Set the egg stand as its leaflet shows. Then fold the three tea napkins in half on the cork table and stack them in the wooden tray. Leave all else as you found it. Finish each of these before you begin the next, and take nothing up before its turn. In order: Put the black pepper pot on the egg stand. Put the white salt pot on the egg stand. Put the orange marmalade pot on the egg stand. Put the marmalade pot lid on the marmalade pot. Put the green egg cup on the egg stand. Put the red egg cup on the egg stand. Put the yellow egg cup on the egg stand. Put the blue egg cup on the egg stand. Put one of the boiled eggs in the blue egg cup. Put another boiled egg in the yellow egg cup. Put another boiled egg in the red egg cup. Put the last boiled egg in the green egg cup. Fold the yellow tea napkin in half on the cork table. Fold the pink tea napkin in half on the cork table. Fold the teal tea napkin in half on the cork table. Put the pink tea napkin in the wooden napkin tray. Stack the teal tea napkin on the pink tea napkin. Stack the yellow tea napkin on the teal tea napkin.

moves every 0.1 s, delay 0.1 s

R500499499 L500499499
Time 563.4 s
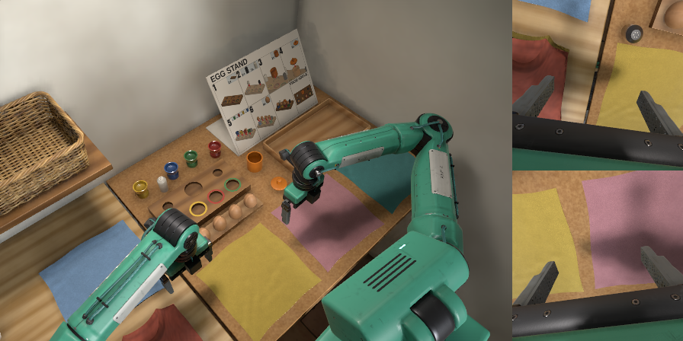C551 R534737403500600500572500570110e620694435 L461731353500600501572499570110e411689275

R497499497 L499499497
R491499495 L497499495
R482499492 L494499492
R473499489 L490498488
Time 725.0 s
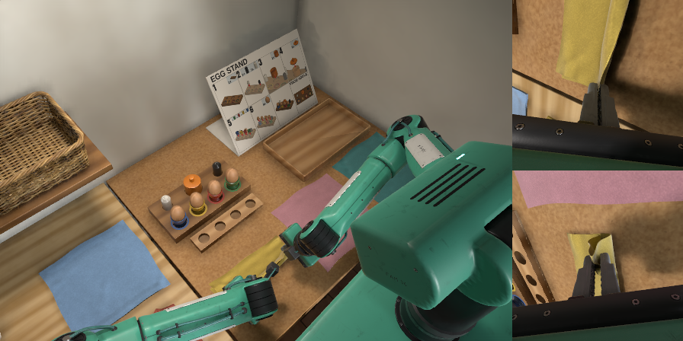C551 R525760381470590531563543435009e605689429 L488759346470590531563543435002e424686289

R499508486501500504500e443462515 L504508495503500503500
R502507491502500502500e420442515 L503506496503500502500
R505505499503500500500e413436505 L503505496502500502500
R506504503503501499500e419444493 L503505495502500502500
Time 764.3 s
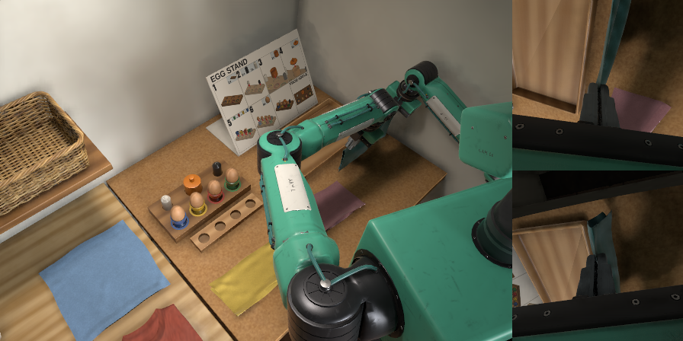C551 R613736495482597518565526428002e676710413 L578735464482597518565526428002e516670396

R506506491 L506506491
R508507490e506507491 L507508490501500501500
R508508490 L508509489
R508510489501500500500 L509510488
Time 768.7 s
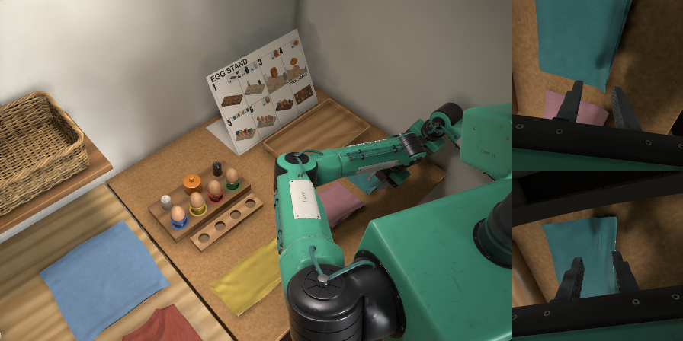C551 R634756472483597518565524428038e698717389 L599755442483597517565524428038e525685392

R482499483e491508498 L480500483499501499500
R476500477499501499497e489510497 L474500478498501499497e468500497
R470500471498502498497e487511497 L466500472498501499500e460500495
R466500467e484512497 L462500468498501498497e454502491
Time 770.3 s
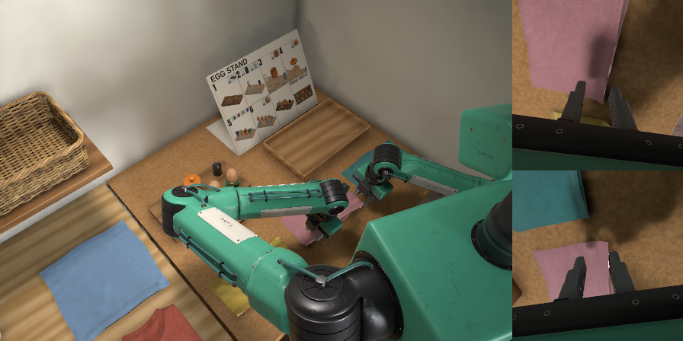C551 R586760426493599508562511422032e679722399 L545758397492599508562511422031e463684366

R500514499498500499500 L499516498498500498500
R500512499 L500513499
R500508499499500500500 L500508499499500499500
R500504499 L501505499
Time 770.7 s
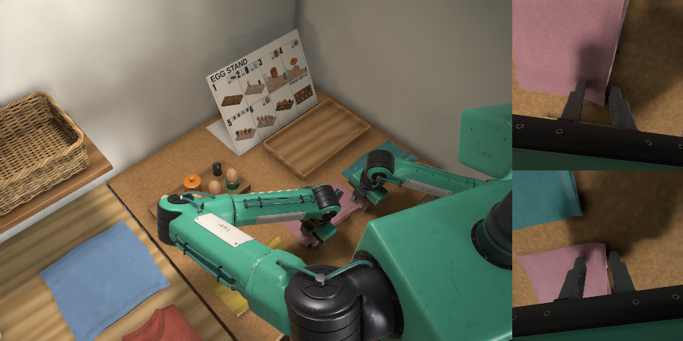C551 R585767425495600505562507422032e677723399 L543765396495600505561507421031e461687363

R500502500
L500501499
hold
hold
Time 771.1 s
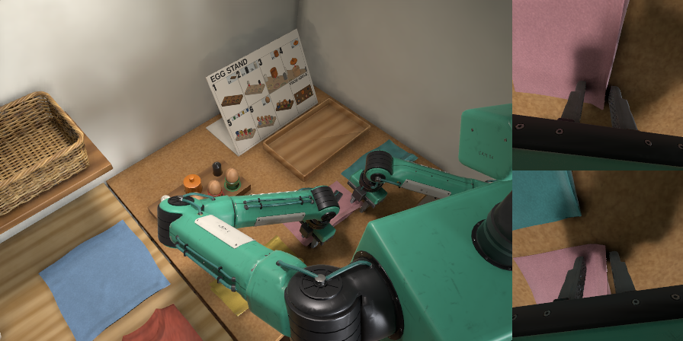C551 R585767426495600505562507422032e677723399 L543766396496600505561506421031e461687363

R500501500501500500494 L500501500500500501494
R500501501501500500489 L499501500500500501490
R499501501 L499501501
R498501502500500500493 L498501502500500500492
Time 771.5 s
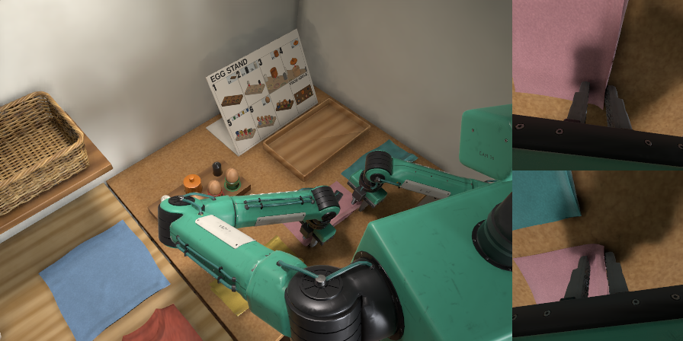C551 R585767425496600505562506422022e677723399 L543766396495600504561506421022e462687363

R498501503 L497501503
R498500503501500501495 L497500502501500500497
R498500502 L498501502
R499500501500500500494 L498501502500499501494
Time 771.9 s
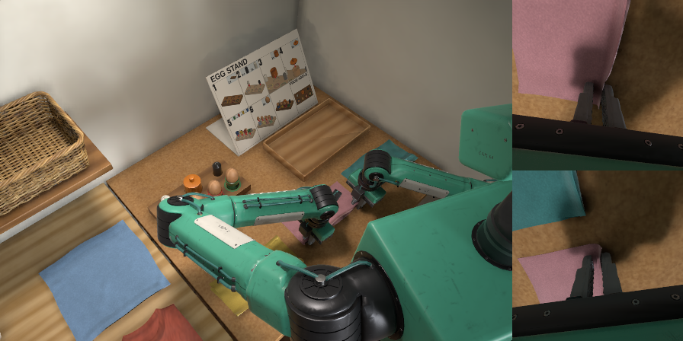C551 R585767427496600505562507422012e676723399 L543766397496600505561506421012e461687363

R499500501500500500494 L498500502500499501494
R499501502 L497501502
R499501501 L498501501
hold
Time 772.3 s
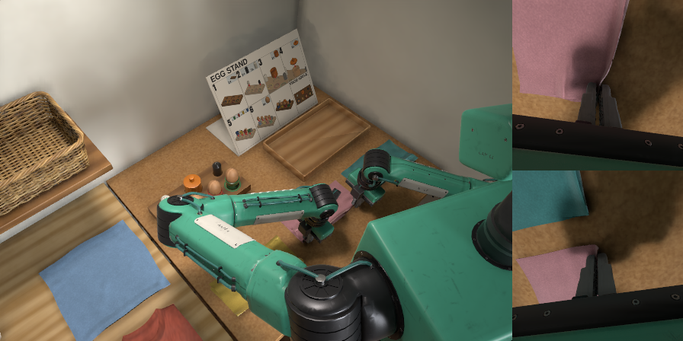C551 R584767427496600505562507422003e676723400 L542766397495600505562507422005e461687363

hold
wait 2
R499498500 L499498500
R499494501501500501500 L498495501501500501500
R498490502502500502500 L498491502502500502495
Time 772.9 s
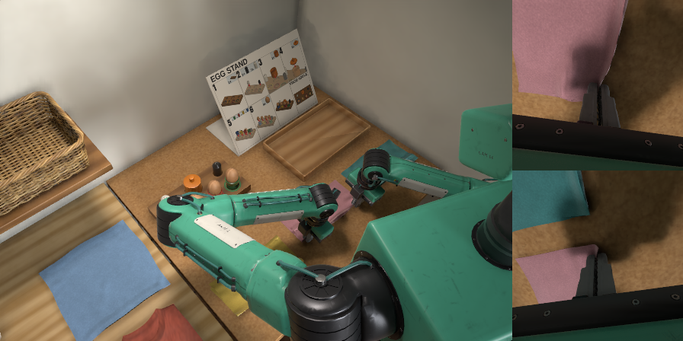C551 R584767427495600505562507422003e675723400 L542765398495600505562507422003e461687363

R498488501503500503500 L498488501503500502500
R497486501503500503500 L498486502503501503500
R497484502503500503500 L497485503503500503500
R497482504503500503500 L497484505503500503500
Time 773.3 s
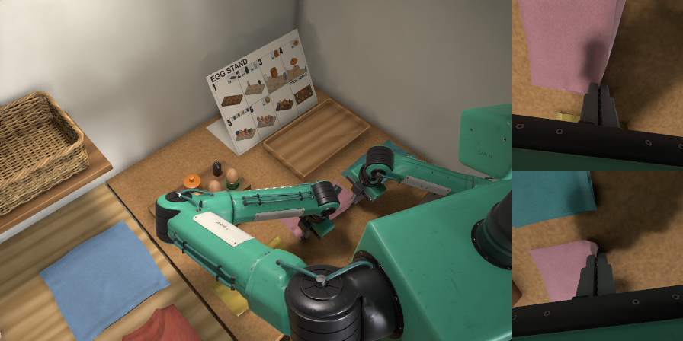C551 R583762428491599509561512422003e676722401 L541761399491599508561512422002e461684364

R496482505503500503500e498498503 L496483505503500503500
R495481506504500503500e496499503 L495482506504500503500
R494480507504500503500 L494481507504500504500
R493478508504500503500 L493479508504500504500
